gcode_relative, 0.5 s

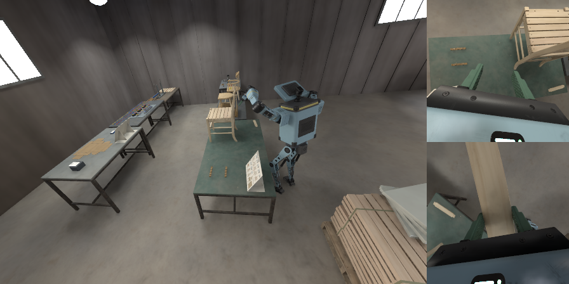R 425 -335 1142, 13 -36 -92, -94 -34 0, 56. L 393 492 1374, 43 38 -82, 65 -76 -1, 63. Base. Camera -1160 1455 2104, 78 -28 -57, -41 -90 -12

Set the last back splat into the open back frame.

T1 G91 G1 X0.0 Y0.0 Z0.0 A0.0 B0.0 C0.0 S46.5
M100 (base) 36.2 -78.0 -15.0
